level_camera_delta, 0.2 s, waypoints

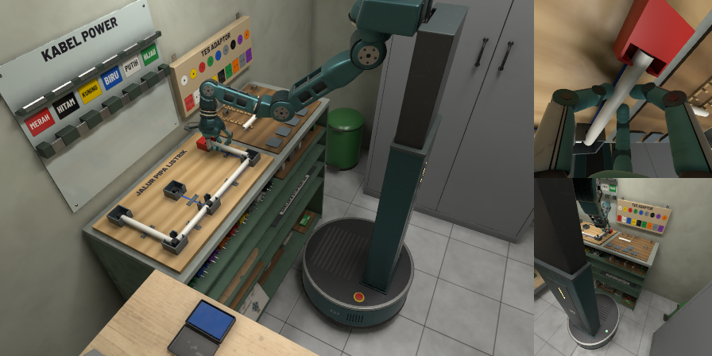R -235 920 1185, 18 96 23, 49 -29 82, 24, tips 0 -23 152, 16 9 151, -17 10 151. Base. Camera 1823, -4 68 73, 100 6 0

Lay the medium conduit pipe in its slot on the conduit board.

R500506500500500500485t500509497i498494498m501495499 B500500500
